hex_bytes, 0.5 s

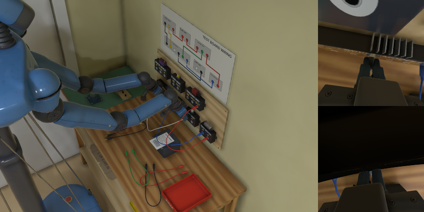R 145 1297 1310, 37 90 24, 54 0 -84, 10. L 29 1296 1491, 48 82 30, 54 0 -84, 10. Base. Camera 1437, 0 68 73, 100 0 0

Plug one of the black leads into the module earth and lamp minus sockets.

7E27FE7D67FB8117FBC2B7EF7FD7C8800800800C2C7F58017FF
